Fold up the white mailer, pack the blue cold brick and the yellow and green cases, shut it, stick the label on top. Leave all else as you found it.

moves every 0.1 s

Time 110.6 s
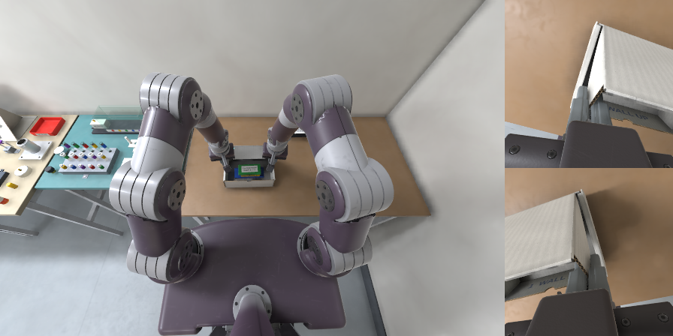C560 R518677362499598518600502491006e528558321 L467676359499598517599498515006e461557320

R500520486 L500521486
R500520488499500500505 L501521487
R500518490498500500500 L501519489
R500515491498500500511 L501516491498500500500
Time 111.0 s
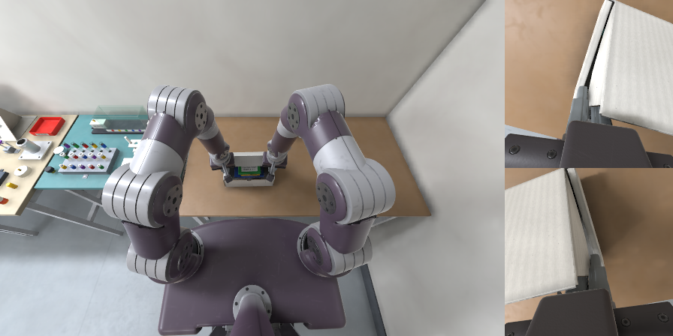C560 R518684356499599517600502491007e527564321 L468684354499598518599498516006e462563319

R500507494498499500500 L500510494
R501496497499497500500
R504478496499492499500
R507464494498485498516
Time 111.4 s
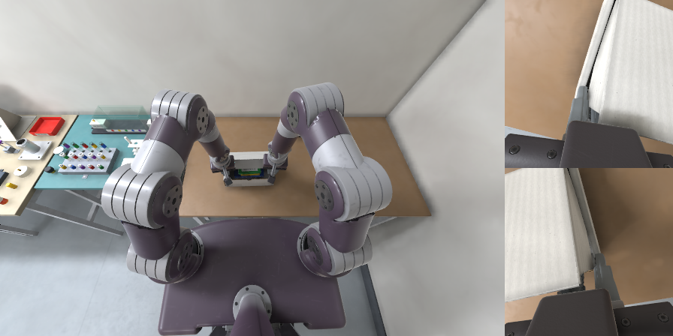C560 R519683354499599515600502497018e527561321 L468687352499599516599498516006e462565319

R511463496497474496500
R514470499497464495513
R513475502497459495500
R507479503496458495514
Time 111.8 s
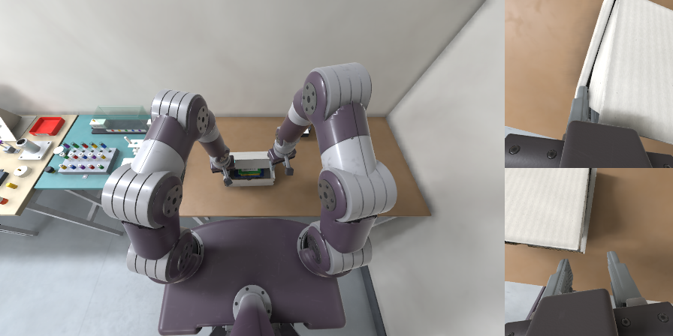C560 R524669354499599511590496543047e532550317 L468687352499599516599498516006e462565319

R495485505496458496500
R483490507496458497515
R474493508497458498500
R471495508497458499514
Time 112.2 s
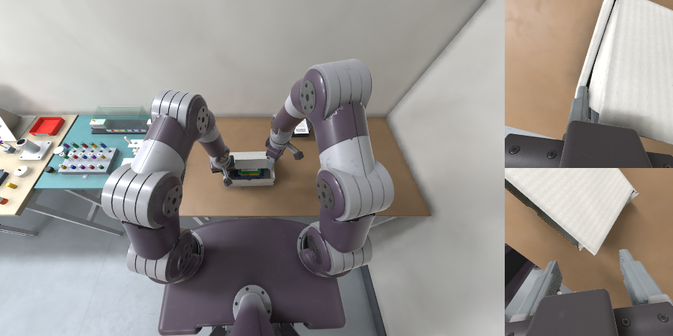C560 R520665357499600506555496584076e529549317 L468687352499599516599498516006e462565319

R471496509497458499500
R473497508497461498500
R483497504498476499500
R494499501499491500500
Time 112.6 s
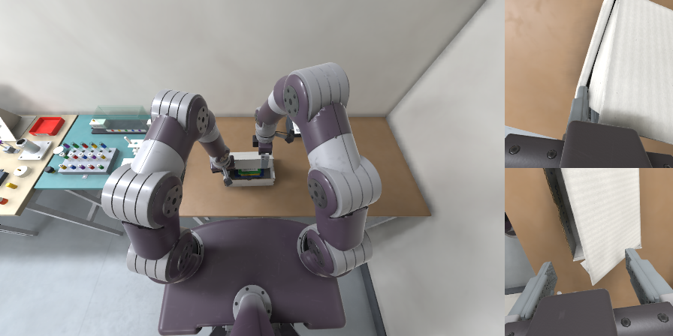C560 R508663360500600501499499600090e523552318 L468687352499599516599498516006e462565319

hold
hold
hold
R500499499
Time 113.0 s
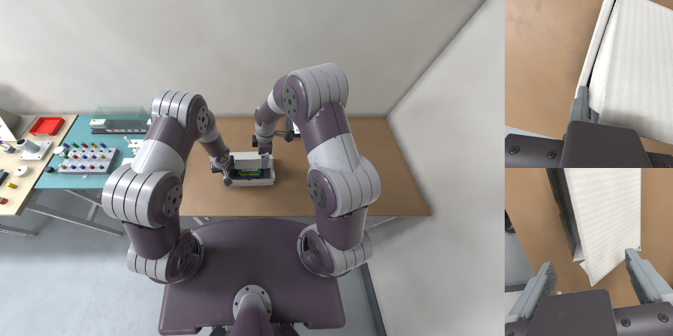C560 R507663360500600500496500600090e523552319 L468687352499599516599498516006e462565319

R500507502500500500491e501508501
R500522507e498520511
R500529508500501500486e496524516 L501500499499500500510
R500525506e497518514
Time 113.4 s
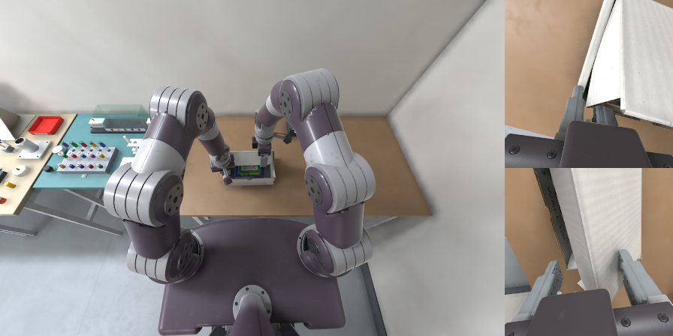C560 R507670363500600500497500600074e522557322 L468685352499599515599498516016e462563319

R500517502e498511508 L500496497
R501509498e498507504 L501489494
R501504496e499504502 L496480489
R501502496 L488472484
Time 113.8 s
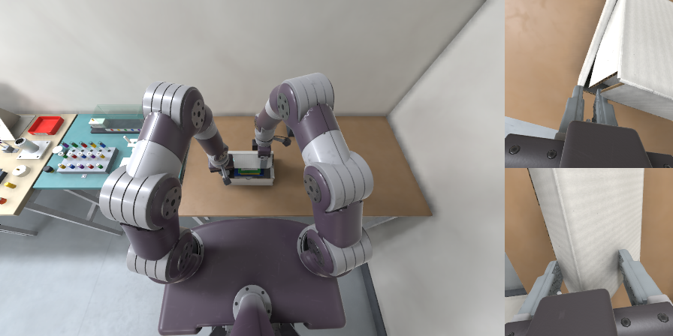C560 R507674364500600501497499600074e522561324 L466680349499599516599498516016e462559317

R500505496499499500495 L478473488499501500500
R500507495 L470482497496503500500
R500509495500500500493 L465492507492505500500
R501511494499500499495 L463500518489508500500
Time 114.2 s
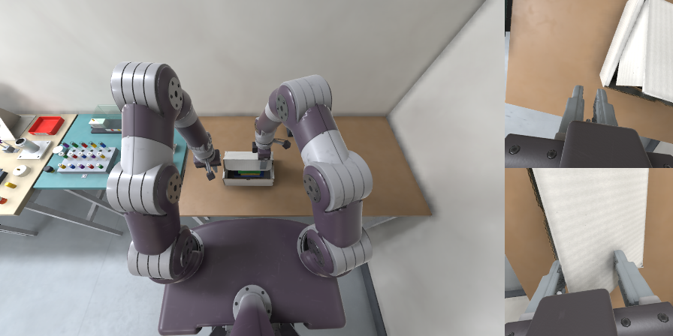C560 R507677363499600501497499600064e522562325 L453673350500600508599499510016e453551319

R501511493499500499497 L466503523489509500500
R501512493 L479502514
R501514492 L493500504498502500500
R501517491
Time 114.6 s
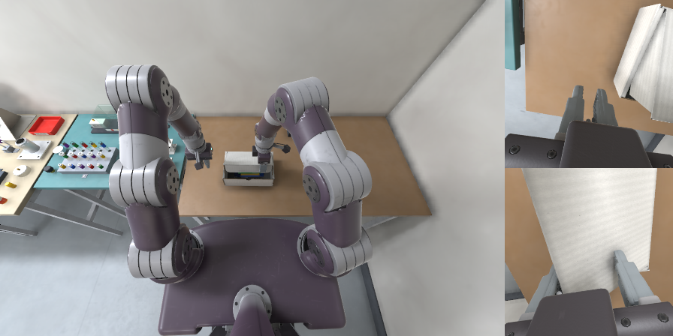C560 R507680362499600504497496600064e521563326 L446674355501600500600499503016e446555324

R501519491497499499513 L500500501
R501521489
R501519490495499499509
R501513490
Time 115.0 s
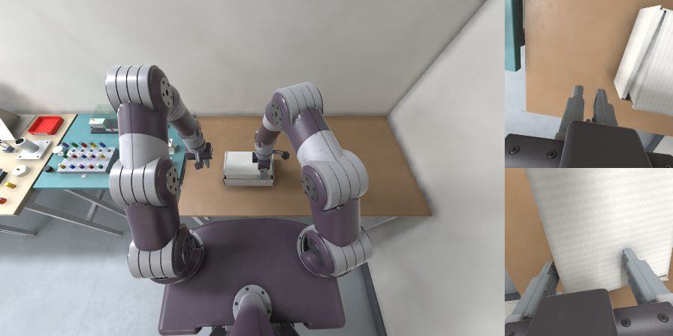C560 R507687357499600501496499600085e520567326 L446675355500600500600500503016e447555323

R501511491498500500505
R501510491
R501509493
R501506495
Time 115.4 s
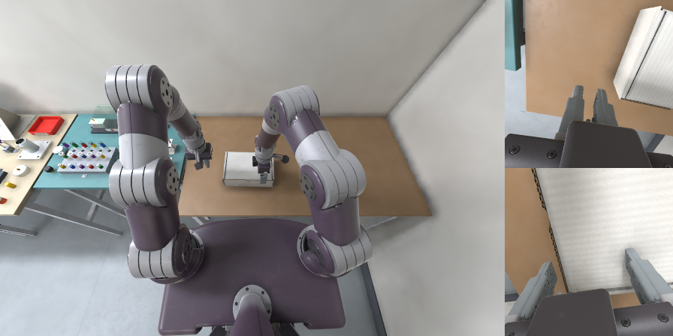C560 R507691355499600501497499600090e519570328 L446674355500600500600500503016e446555323

hold
hold
R501502497
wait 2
L501499500
hold
